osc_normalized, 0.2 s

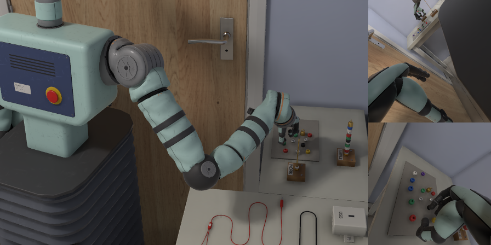R 322 -555 51, 0 1 -100, 96 -28 -1, 12, tips 15 22 90, 14 57 91, 5 37 62. L 249 60 81, 0 0 -100, -42 91 0, 81, tips 13 10 103, 18 -89 104, 3 -90 105. Base. Camera -1061 -901 1102, 74 36 -57, 42 -91 -4

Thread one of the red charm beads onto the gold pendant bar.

[0.016, 0.008, -0.036, -0.009, -0.010, -0.059, 0.70, 0.000, 0.000, 0.000, 0.000, 0.000, 0.000, 0.000, 0.000, 0.000, 0.000, 0.000, 0.000, 0.000, 0.000, 0.000, -1.00, 0.000, 0.000, 0.000, 0.000, 0.000, 0.000, 0.000, 0.000, 0.000, 0.000, 0.000, 0.000]
